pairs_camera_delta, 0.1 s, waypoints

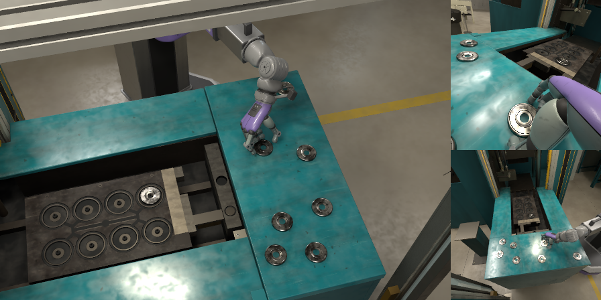R 112 -8 1622, 29 80 53, -80 50 -32, 38, tips 17 8 116, 15 84 113, 6 36 87, -9 31 79, -18 32 70. Base. Camera 1475, 1 -57 -82

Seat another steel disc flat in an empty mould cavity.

position x=+1 y=+5 z=+4 rotation rx=+0.0 ry=-0.1 rz=+0.2 grip=-7 thumb thumb_x=-2 thumb_y=+6 thumb_z=-6 index index_x=+0 index_y=-4 index_z=-7 middle middle_x=+0 middle_y=+0 middle_z=+0 ring ring_x=+0 ring_y=+0 ring_z=-2 little little_x=+0 little_y=+0 little_z=+1 | base forward=+0 left=+0 turn_left=+0.0
